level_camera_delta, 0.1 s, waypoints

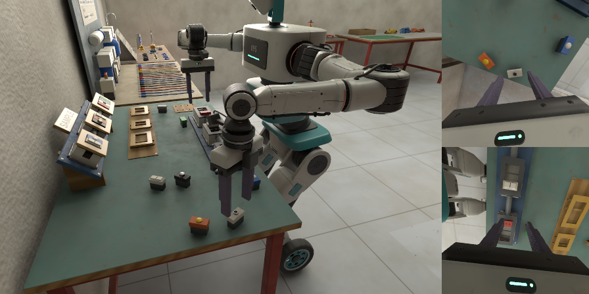R -94 366 1071, 0 100 -1, -96 0 -27, 62. L 35 434 500, 0 100 0, 67 0 74, 68. Base. Camera 508, 0 49 87, 100 1 0

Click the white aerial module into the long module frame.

R481495529502500500500 L500500500500501500500 B500500500
